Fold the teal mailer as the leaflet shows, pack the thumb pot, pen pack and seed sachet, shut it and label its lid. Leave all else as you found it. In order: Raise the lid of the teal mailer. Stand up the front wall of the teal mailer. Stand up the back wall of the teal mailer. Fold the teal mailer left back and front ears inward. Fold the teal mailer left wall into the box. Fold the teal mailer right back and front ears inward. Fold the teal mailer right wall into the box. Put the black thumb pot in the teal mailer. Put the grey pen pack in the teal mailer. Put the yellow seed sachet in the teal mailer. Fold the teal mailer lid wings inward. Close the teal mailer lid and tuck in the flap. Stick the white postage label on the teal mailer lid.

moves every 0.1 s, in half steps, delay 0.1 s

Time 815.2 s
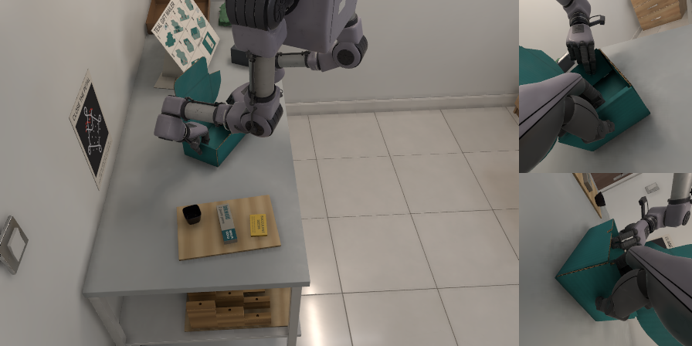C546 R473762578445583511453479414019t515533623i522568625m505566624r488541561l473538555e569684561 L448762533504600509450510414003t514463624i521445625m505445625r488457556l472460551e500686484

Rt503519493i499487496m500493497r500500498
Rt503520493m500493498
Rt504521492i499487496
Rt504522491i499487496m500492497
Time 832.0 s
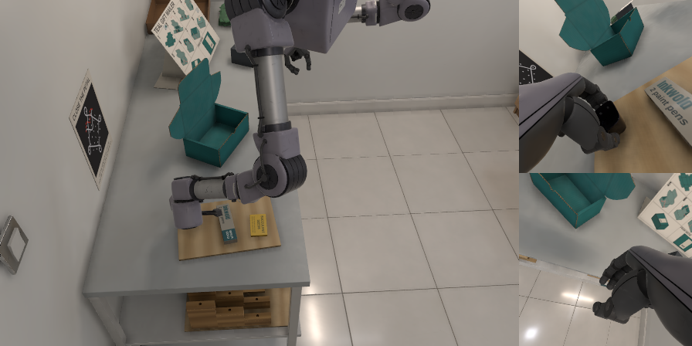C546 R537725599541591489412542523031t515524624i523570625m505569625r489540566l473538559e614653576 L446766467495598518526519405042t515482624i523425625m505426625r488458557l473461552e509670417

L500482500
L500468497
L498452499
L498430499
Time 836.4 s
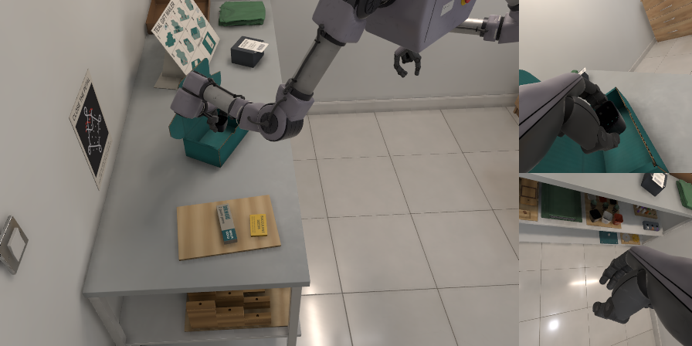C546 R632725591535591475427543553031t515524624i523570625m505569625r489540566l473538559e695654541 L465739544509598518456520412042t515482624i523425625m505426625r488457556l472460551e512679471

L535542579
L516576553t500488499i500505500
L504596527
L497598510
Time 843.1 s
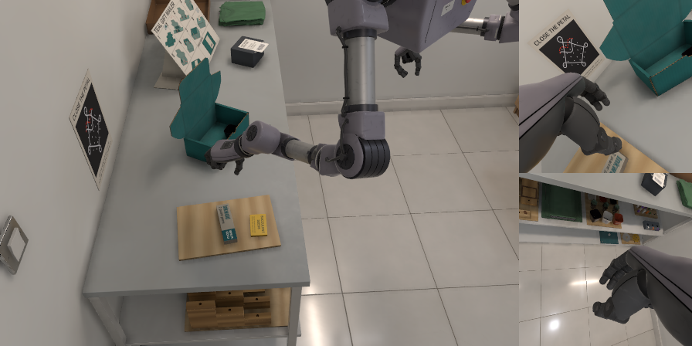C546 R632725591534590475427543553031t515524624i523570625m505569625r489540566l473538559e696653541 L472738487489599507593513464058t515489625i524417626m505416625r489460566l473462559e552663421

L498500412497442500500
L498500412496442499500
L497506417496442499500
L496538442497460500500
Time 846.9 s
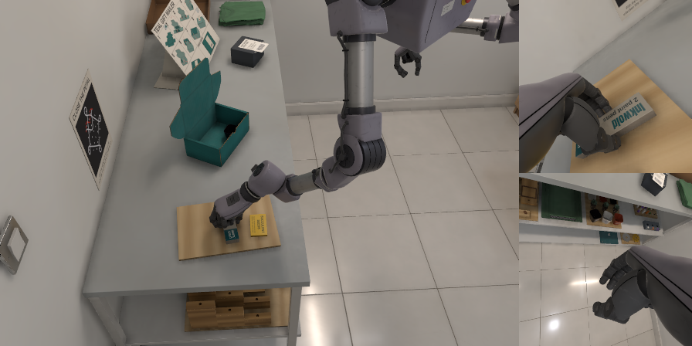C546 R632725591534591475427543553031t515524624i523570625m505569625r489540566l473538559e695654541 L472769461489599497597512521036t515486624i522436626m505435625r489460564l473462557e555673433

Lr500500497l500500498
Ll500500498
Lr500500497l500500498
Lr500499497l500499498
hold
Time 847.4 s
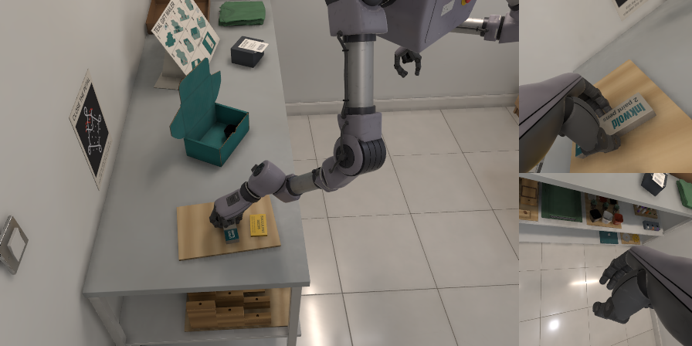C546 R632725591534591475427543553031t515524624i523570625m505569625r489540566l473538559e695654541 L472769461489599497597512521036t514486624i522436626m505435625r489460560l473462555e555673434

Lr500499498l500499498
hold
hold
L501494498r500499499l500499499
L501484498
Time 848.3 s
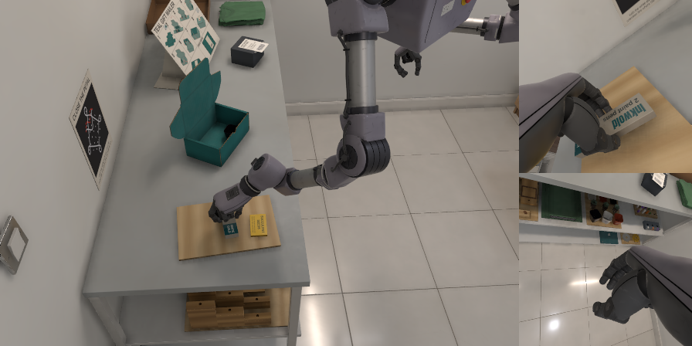C546 R632725591534591475427543553031t515524624i523570625m505569625r489540566l473538559e696654541 L472760461488599497597512522036t514486624i522436626m505435625r488458556l472460551e556670429

L498398499
L500406500
L500442500
hold
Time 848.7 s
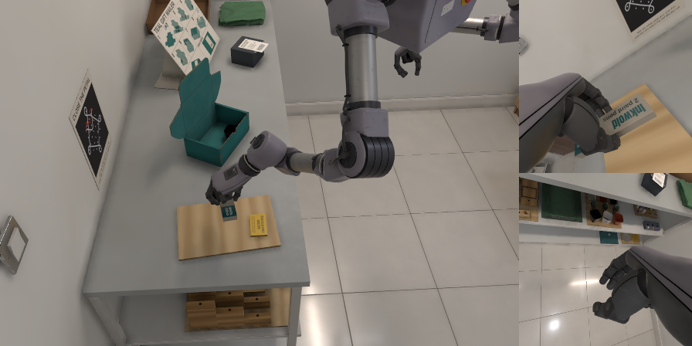C546 R632725591534590475427543553031t515524624i523570625m505569625r489540566l473538559e696653541 L472740461488599497597512521035t514486624i522436626m505435625r488458556l472460551e553658416

hold
hold
L493500549500506500500
L486502601500512500500
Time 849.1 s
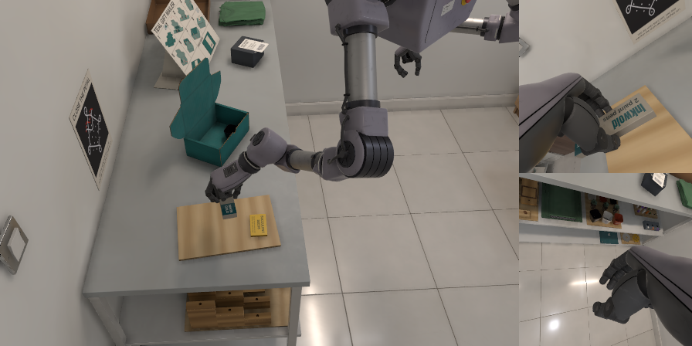C546 R632725591534590475427543553031t515524624i523570625m505569625r489540566l473538559e696654541 L472739461488599497597512521035t514486624i522436626m505435625r488458556l472460551e552656415

L484502622500514500500
L483502616500514500500
L483502619500514500500
L485502621500514500500
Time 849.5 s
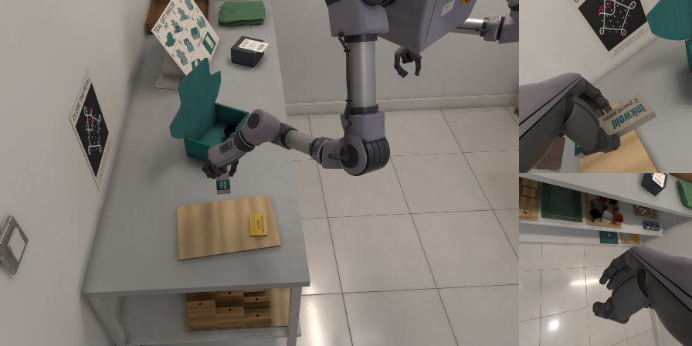C546 R632725591535591475427543553031t515524624i523570625m505569625r489540566l473538559e695654541 L468739487488599498599512511035t514486624i522436626m505435625r488458556l472460551e557673435

L483502616503514500500
L482502615503514500500
L483502616500514500500
L485502618500514500500
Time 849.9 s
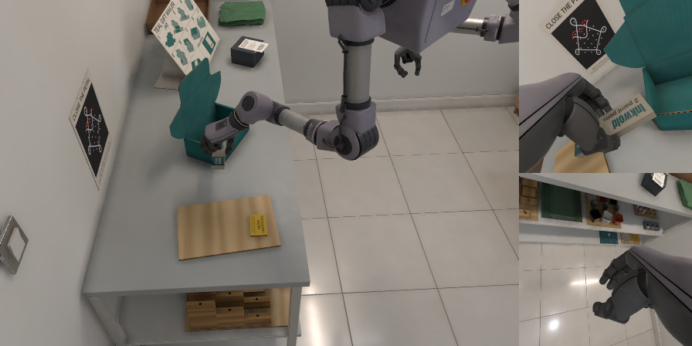C546 R632725591535591475427543553031t515524624i523570625m505569625r489540566l473538559e695654541 L463740513488599500599512500035t514486624i522436626m505435625r488458556l472460551e557684459

L485502618502514501500
L482502615502514501500
L476506613
L468514609
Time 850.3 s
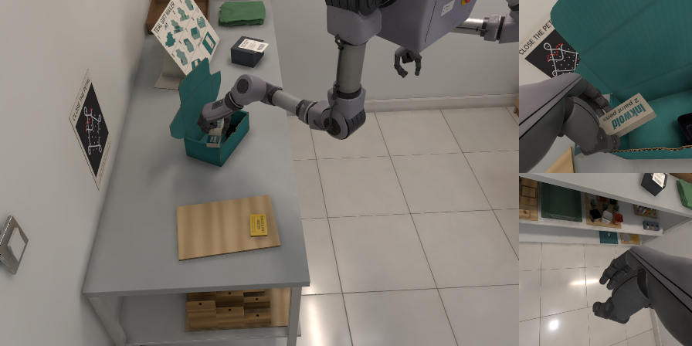C546 R632725591535591475427543553031t515524624i523570625m505569625r489540566l473538559e695654541 L459741539488599501599512490035t514486624i522436626m505435625r488458556l472460551e554687483

L475544589
L488578558
L497602526
L498606506
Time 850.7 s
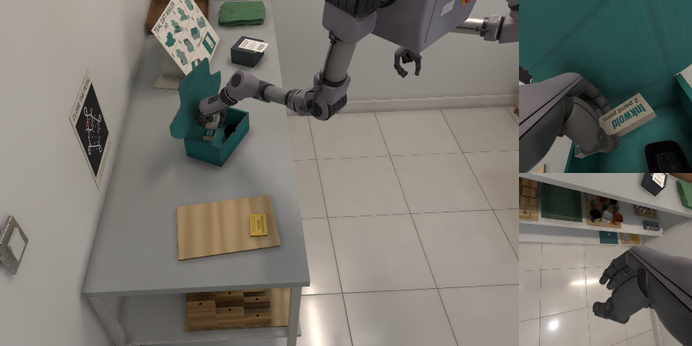C546 R632725591535591475427543553031t515524624i523570625m505569625r489540566l473538559e695654541 L455753556488599501599512490035t514486624i522436626m505435625r488458556l472460551e544685500

L500584494
L500552494
L500528494
L500514497
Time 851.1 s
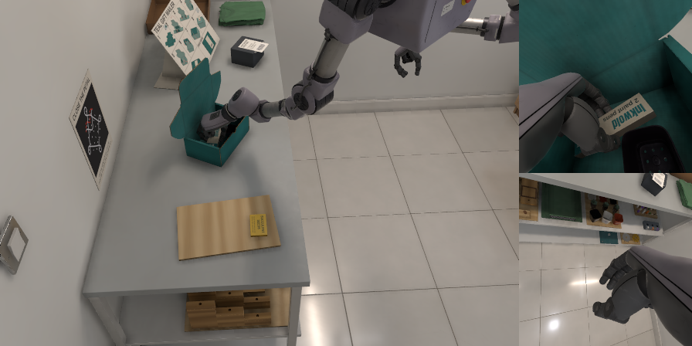C546 R632725591534591475427543553031t515524624i523570625m505569625r489540566l473538559e695654541 L454768556488599501599512490035t514486624i522436626m505435625r488458556l472460551e535683504

L501508498
hold
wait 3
L501502498
hold
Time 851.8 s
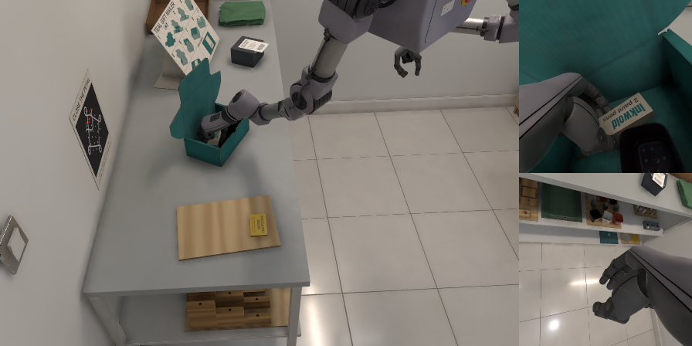C546 R632725591534591475427543553031t515524624i523570625m505569625r489540566l473538559e695654541 L454770556488599502599512490035t514486624i522436626m505435625r488458556l472460551e534683504

hold
Lt501493500i500504499m500502500
Lt500501500i500501500m500501500
Li500499500m500499500
Lt500501500
Lt500501500i500499500m500499500
Li500499500m500499500
Lt500506500i500495500m500495500
Lt500509500i501489499m500488500r500501505l500501504
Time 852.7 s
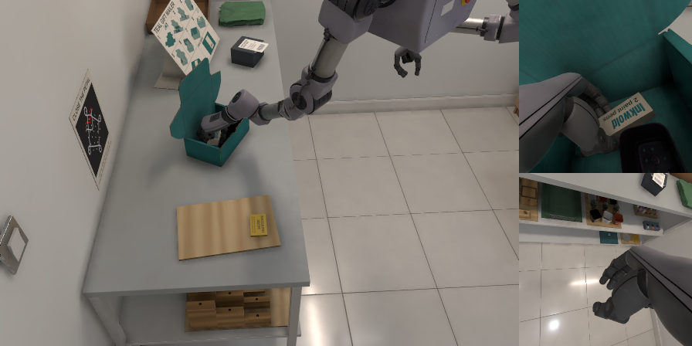C546 R632725591534591475427543553031t515524624i523570625m505569625r489540566l473538559e695654541 L454770556488599501599512490039t514487624i522433626m505433626r488458556l472460551e534683504

Lt501509500i501488499r500502506
Lm500492500r500502507l500501505
Lt501507500m500494500r500501505l500501504
Lt501507500m500494500l500501504
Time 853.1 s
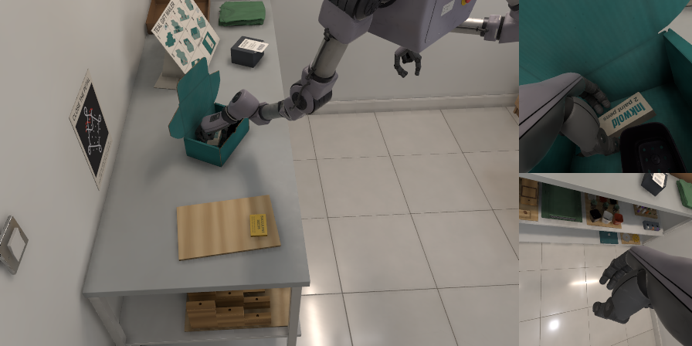C546 R632725591534591475427543553031t515524624i523570625m505569625r489540566l473538559e695654541 L454770556488599501599512490053t515490624i523421625m505424626r489460563l473461556e534683504

Lt501507500r500500502
L504502498t501507500m500494499
L507502498t500497500m500497500
L508502499t500495500i500502500m500501500
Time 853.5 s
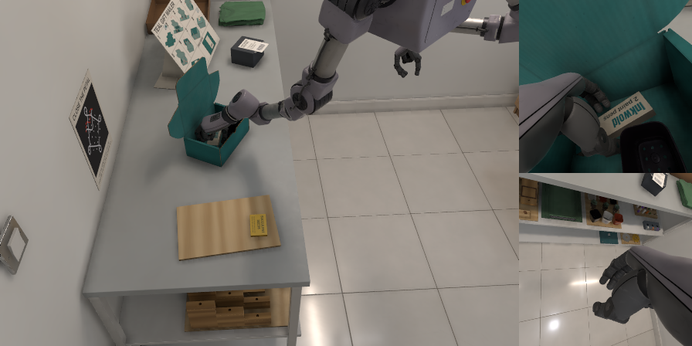C546 R632725591534591475427543553031t515524624i523570625m505569625r489540566l473538559e695654541 L455770556488599502599512490057t516492624i523421625m505420625r489460566l473462559e534683504

L507504501t500490500i500504500m500505500r500499498l500500498
L506502500t500487499i500506499m500507499r500500497
L504496498t501487499r500500497l500500497
L501482498t499500500i500496500m500497500r500500502l500500502
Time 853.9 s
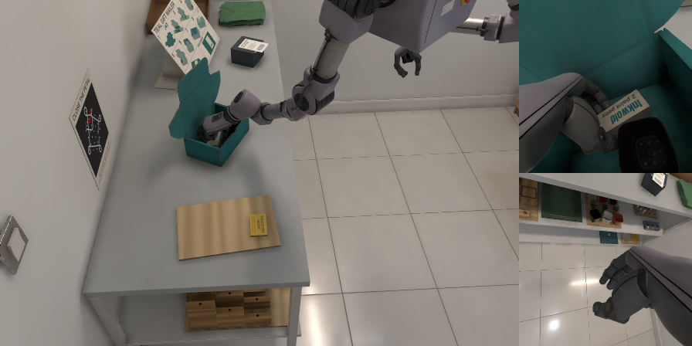C546 R632725591534591475427543553031t515524624i523570625m505569625r489540566l473538559e695654541 L456770556488599501599512490042t515482624i523425625m505425625r489460563l473462558e536683504

L500464500t500506501
L500448500t499507501m500495501
L500436500t500503500
L503426500m500499500
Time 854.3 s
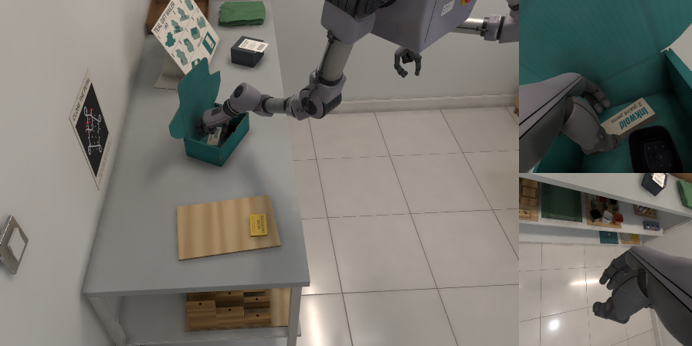C546 R632725591535590475427543553031t515524624i523570625m505569625r489540566l473538559e695654541 L456761555488599502599512490050t515486625i523421625m505421625r489460566l473462560e540685501

L504420493
L501418480
L500438479
L501474490
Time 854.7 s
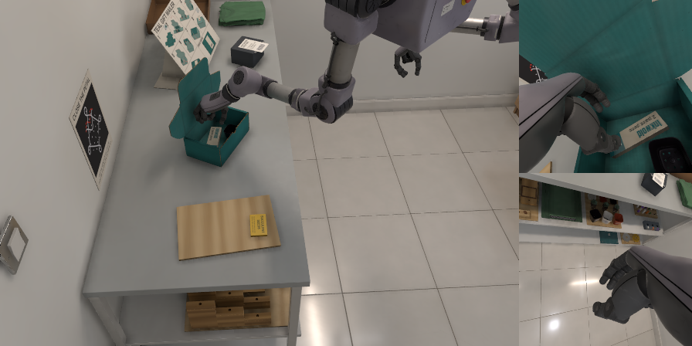C546 R632725591534590475427543553031t515524624i523570625m505569625r489540566l473538559e696654541 L457744553488599502599513490051t515486624i523421625m505420625r489460566l473462560e548686498

hold
L500500500
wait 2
L518500450500498497500t500504500i500496500m500497500
L538498402500496497500t500507500i501493500m500493500
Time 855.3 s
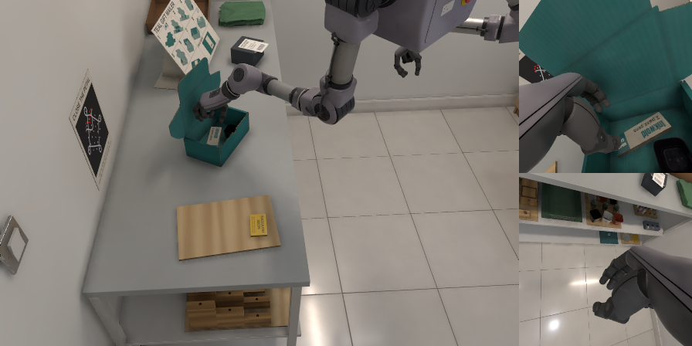C546 R632725591534591475427543553031t515524624i523570625m505569625r489540566l473538559e695654541 L457742552488599501599512490051t515486624i523421625m505420625r489460566l473462560e549686497

L549500379498496496500t500508500i501492500m500492500
L549496382500494497500
L547496382500494497500
L547498382500494494500
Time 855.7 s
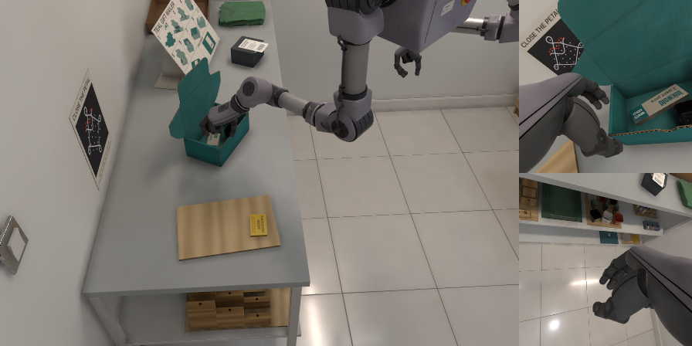C546 R632725591534590475427543553031t515524624i523570625m505569625r489540566l473538559e696653541 L467741529490599501599510494066t515493624i524413625m505413625r489460566l473462560e560687477

L545496384500496494500
L547496385498496496500
L547498385498494496500
L547498385500494497500
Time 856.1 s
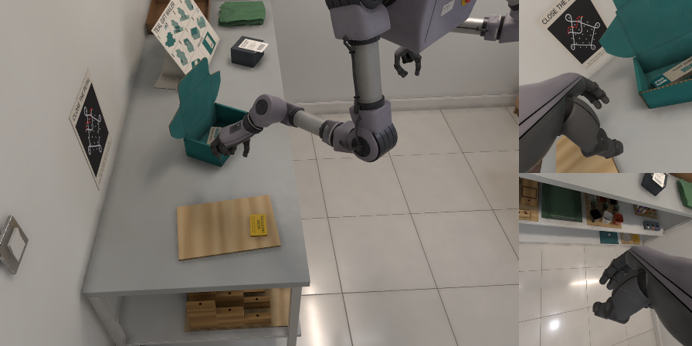C546 R632725591534590475427543553031t515524624i523570625m505569625r489540566l473538559e696653542 L478740504493600501600507497067t515494624i524412625m505412625r489460566l473462560e568680452

L545498384500494497500
L547496382500494494500
L545496384500494494500
L546504390
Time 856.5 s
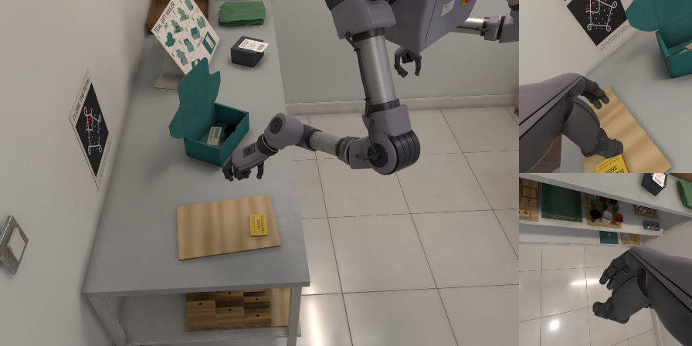C546 R632725591534590475427543553031t515524624i523570625m505569625r489540566l473538559e696653542 L488739478496600500600504502067t515494624i524412625m505412625r489460566l473462560e570663426

L533538423500498497500
L519566456500498497500
L509550484
L502516494
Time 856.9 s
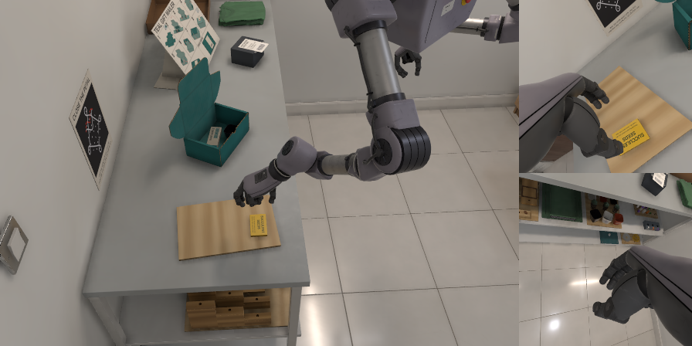C546 R632725591534590475427543553031t515524624i523570625m505569625r489540566l473538559e696654541 L496747461499600500600501504067t515494624i524412625m505412625r489460566l473462560e569652415

L500502497
hold
hold
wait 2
L499498502
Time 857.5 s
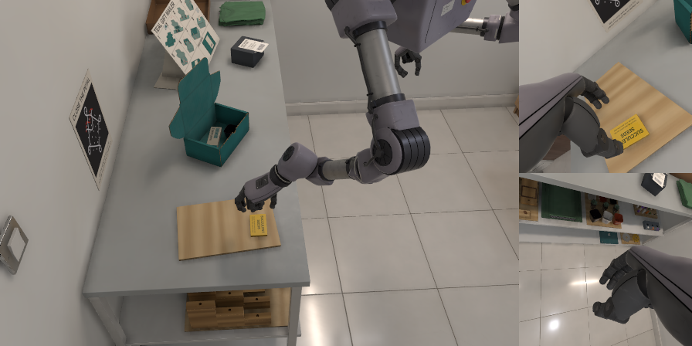C546 R632725591534591475427543553031t515524624i523570625m505569625r489540566l473538559e695654541 L496749460499600500600501504067t515494624i524412625m505412625r489460566l473462560e569653415

hold
hold
hold
L500532500
L498564499
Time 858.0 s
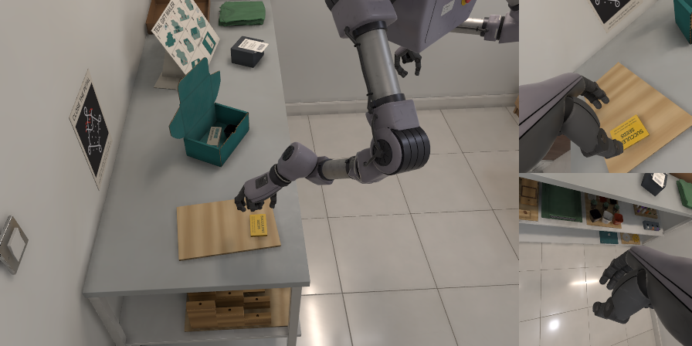C546 R632725591534591475427543553031t515524624i523570625m505569625r489540566l473538559e695654541 L496749460499600500600501504067t515494624i524412625m505412625r489460566l473462560e569653415

L500574500
L501570498
L500556500
L500540500
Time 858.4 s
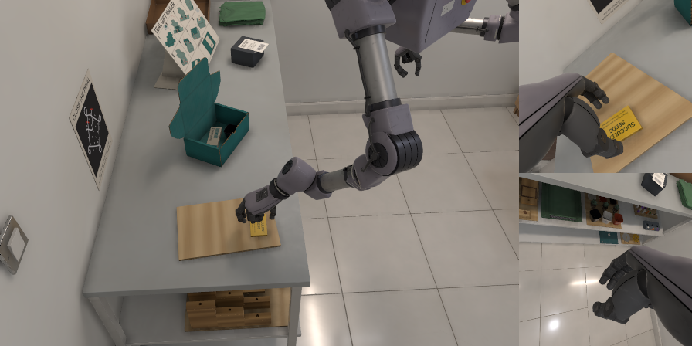C546 R632725591535591475427543553031t515524624i523570625m505569625r489540566l473538559e695654541 L496764460499600500600501504067t515494624i524412625m505412625r489460566l473462560e569662424

L500524500
L500512500
L501506498
L501504498
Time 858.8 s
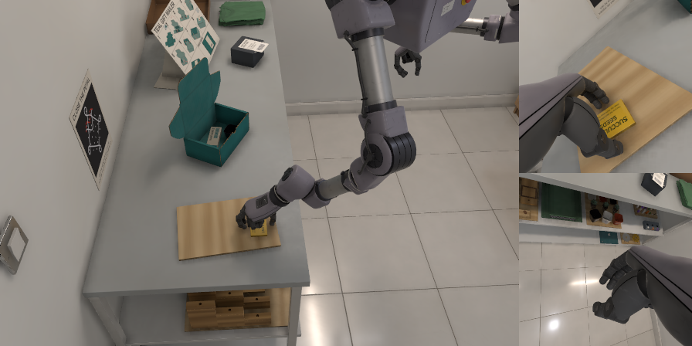C546 R632725591534591475427542553031t515524624i523570625m505569625r489540566l473538559e695654541 L496770460499600500600501504068t515495624i524412625m505412625r489460566l473462560e568665427

hold
hold
Lt500495500i500504500m500503500
Lt500493500i499506500m500505500
hold
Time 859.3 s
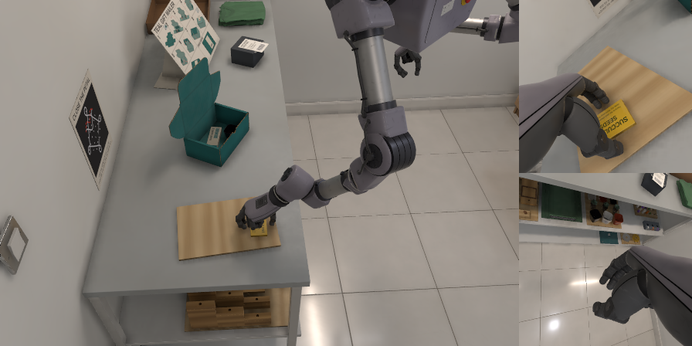C546 R632725591534591475427543553031t515524624i523570625m505569625r489540566l473538559e695654541 L496770460499600500600501504068t515495624i524413625m505412625r489460566l473462560e568665427

Li499505500m500505500
Li499505500m500505500
Li500505500m500505500
Lt500494500i500505500m500505500
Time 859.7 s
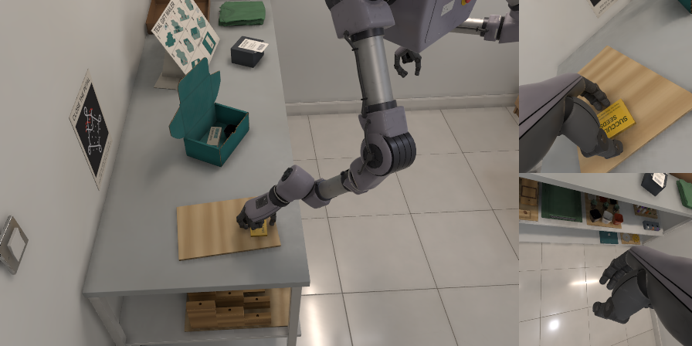C546 R632725591534591475427543553031t515524624i523570625m505569625r489540566l473538559e695654541 L496770460499600500600501504060t515493624i524420625m505417625r489460566l473462560e568665427

Lt500494500i500505500m500504500
Lt500494500m500505500
Lt501493500i500505500m500504500
Li500505500m500504500
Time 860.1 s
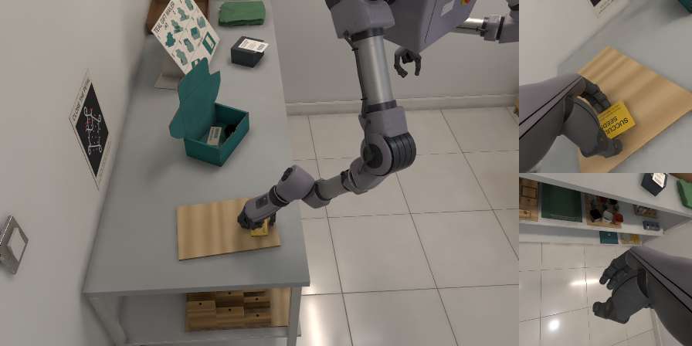C546 R632725591534591475427543553031t515524624i523570625m505569625r489540566l473538559e695654541 L496770460499600500600501504054t514492624i523424625m505422625r489460566l473462560e568665427

Lt501493500m500504500
Li500505500m500504500
Lt500498501i499505500m500504501
Lt500496500i500501500m500501500
Lt501491500i500503499m500501499r500500499l500500499
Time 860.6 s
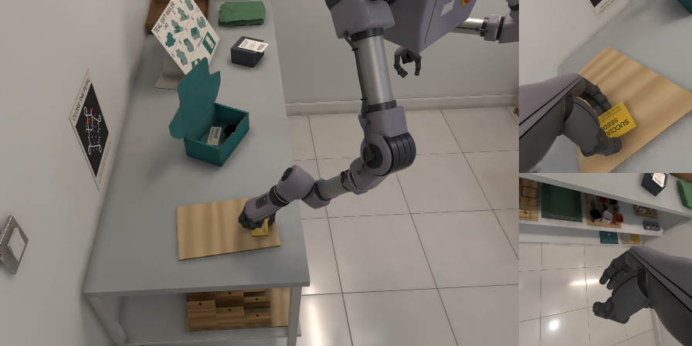C546 R632725591534591475427543553031t515524624i523570625m505569625r489540566l473538559e695654541 L496770460499600500600501504048t515490624i523427626m505427625r489460566l473462560e568665427

Lt501486499i500504499m500503498r500500497l500500497
Lt501486499i500505499m500504499
Lt501486499i500506499m500505499r500500497
Lt501486499r500500497l500500498
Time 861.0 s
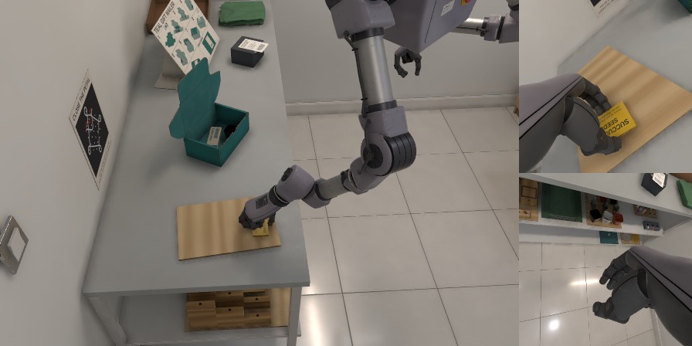C546 R632725591534591475427543553031t515524624i523570625m505569625r489540566l473538559e695654541 L496770460499600500600501504045t515488624i523428625m505428625r489460563l473462557e568665427

Ll500500498
Lt501485498m500504499r500500497l500500498
Li500505499r500499497l500500498
hold
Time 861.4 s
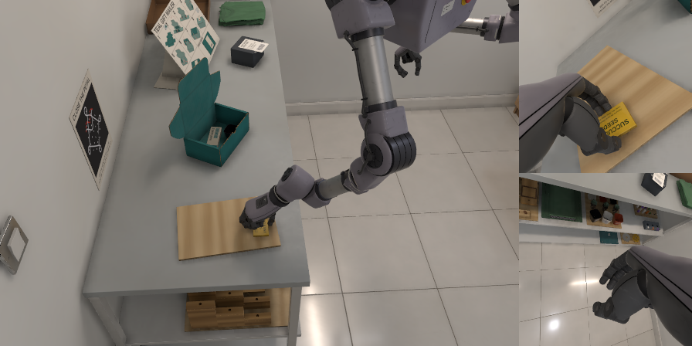C546 R632725591534590475427543553031t515524624i523570625m505569625r489540566l473538559e695654541 L496770460500600500600500504043t515488624i523430625m505430625r489460560l473462555e568665427

Li500506499m500505499r500499497l500499498
hold
hold
L500496500t501486499r500499499l500499498
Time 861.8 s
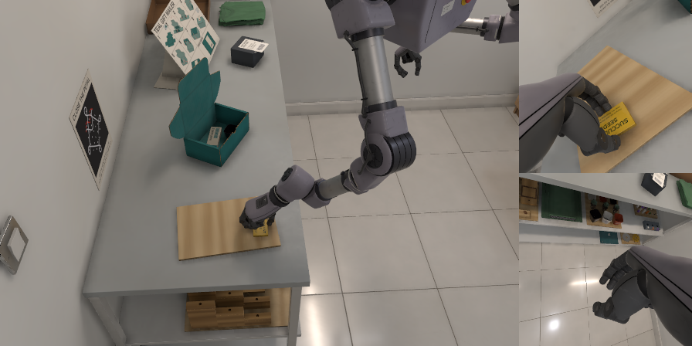C546 R632725591534591475427543553031t515524624i523570625m505569625r489540566l473538559e695654541 L496770460499600500600501504041t515486624i523430625m505430625r488458557l473461553e568665427

L500486500
L500468500
L498452499
L498428499t500489499i500506499m500505499l500499500
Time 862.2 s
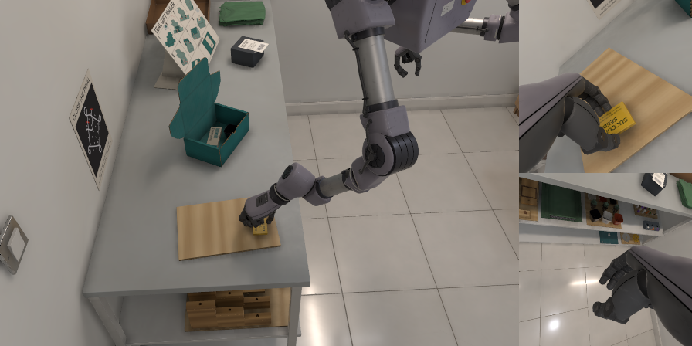C546 R632725591534591475427543553031t515524624i523570625m505569625r489540566l473538559e696654541 L496766460499600500600501504039t515484624i523430625m505430625r488457556l472460551e569663425

L500406500
L500398500
L500408500
L499444502
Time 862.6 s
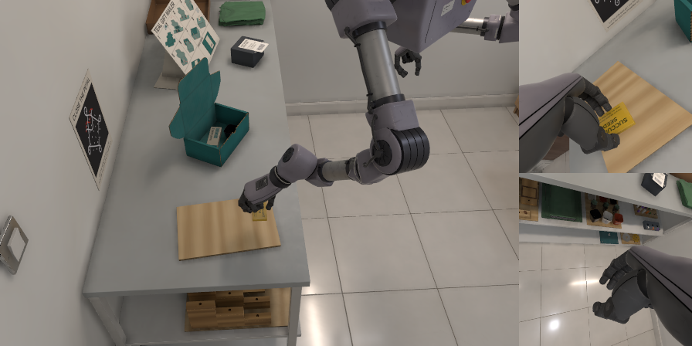C546 R632725591534590475427543553031t515524624i523570625m505569625r489540566l473538559e696653541 L496747460499600500600501504038t514483624i522431625m505430625r488457556l472460551e569652414

L500480500
hold
hold
L480500543500502500500
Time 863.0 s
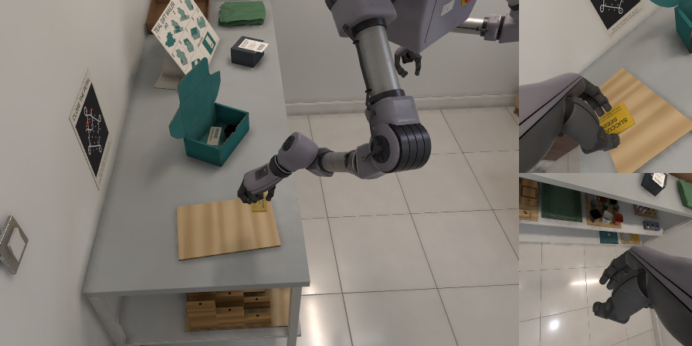C546 R632725591534590475427543553031t515524624i523570625m505569625r489540566l473538559e696653541 L496740460499600500600501504038t514483624i522431625m505430625r488457556l472460551e566647410

L462502586500504500500
L455502606500504500500
L458502600500506500500
L457502597500506500500
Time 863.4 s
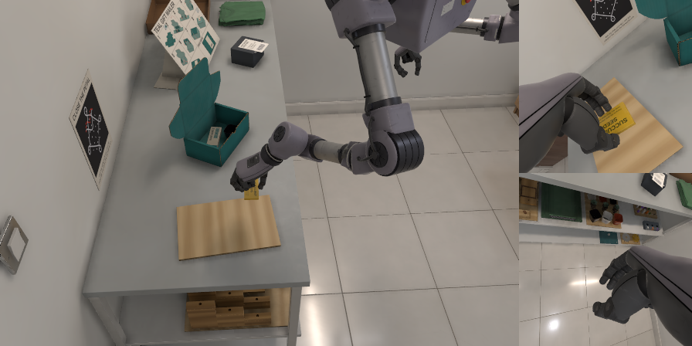C546 R632725591535591475427542553031t515524624i523570625m505569625r489540566l473538559e695654541 L489740474499600500600501502038t514483624i522431625m505430625r488457556l472460551e568660422

L456502599499506502500
L456500602500506500500
L456500602500504500500
L456502599500504500500
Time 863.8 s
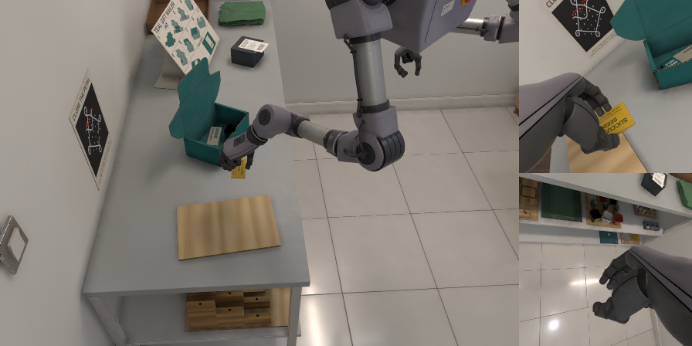C546 R632725591535591475427542553031t515524624i523570625m505569625r489540566l473538559e695654541 L480741496499600500600501497038t514483624i522431625m505430625r488457556l472460551e566677443

L457502597502506501500
L457500597502506501500
L457502597500506500500
L456502599500506500500
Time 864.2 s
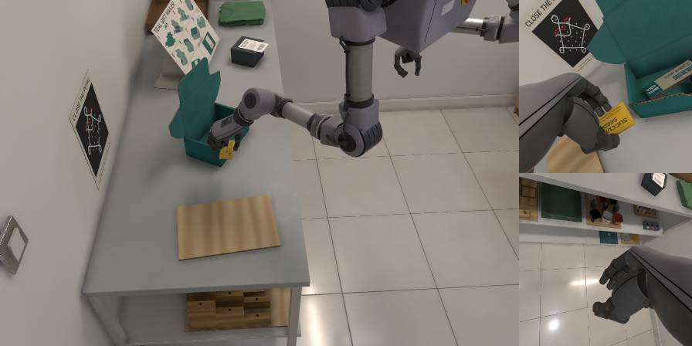C546 R632725591535591475427542553031t515524624i523570625m505569625r489540566l473538559e695654541 L470741517498600500600502493038t514483624i522431625m505430625r488457556l472460551e560685466

L457500597
L460504597500502500500
L462512598
L473532585
